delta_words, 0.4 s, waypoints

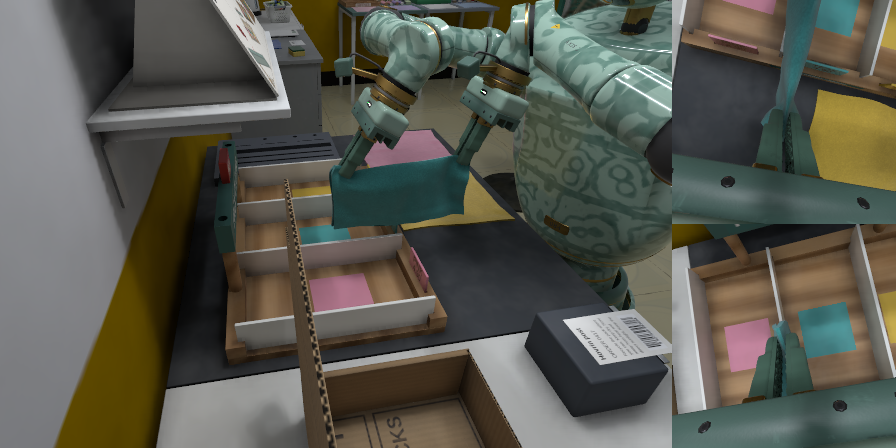R 14 314 617, -51 85 -10, -19 0 98, 6. L 214 313 657, -36 93 -7, -19 0 98, 5. Base. Camera 522, -1 57 82, 100 1 0

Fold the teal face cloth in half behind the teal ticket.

R left 32 down 2 near 1 tipnear 1 tipleft 6 open 1 L left 32 down 2 near 4 tipnear 1 cw 1 tipleft 4 open 1 B500500500
